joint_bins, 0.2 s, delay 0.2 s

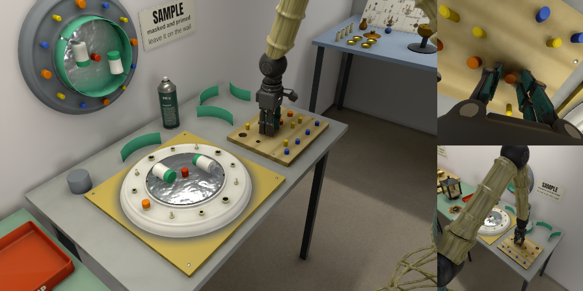R joints 142 24 -26 121 -6 -16 -4, 515 -530 22, -1 1 -100, 43 90 0, 39. Torso joints 630. Base. Camera 577 494 691, 9 -80 -59, -100 -9 -3

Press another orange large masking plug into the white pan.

128 128 128 128 128 128 128 1 128 128 128 128
